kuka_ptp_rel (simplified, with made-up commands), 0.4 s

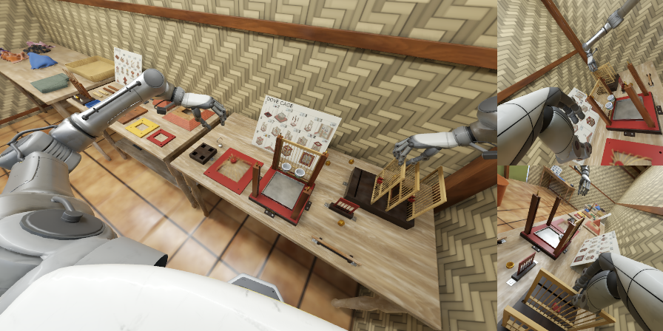R joints 65 62 -60 60 121 -73 -71, 719 -421 250, 0 1 -100, 26 96 1, 1, tips 17 42 135, 25 59 136, 5 59 135, -11 80 132. L joints 31 70 -18 105 112 -58 -41, 621 326 327, 15 -31 -94, -40 85 -35, 44, tips 14 -20 134, 25 -81 136, 6 -81 135, -11 -82 131. Torso joints 821. Base. Camera 131 24 735, 61 20 -77, 31 -95 0

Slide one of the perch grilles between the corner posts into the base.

R: PTP_REL {A1 6.08, A2 3.13, A3 -1.06, A4 1.67, A5 1.89, A6 -4.28, A7 3.88}
R: GRIP(0.0)
L: PTP_REL {A1 0.10, A2 0.00, A3 -0.03, A4 -0.05, A5 0.01, A6 -0.05, A7 0.04}
L: GRIP(44.6)
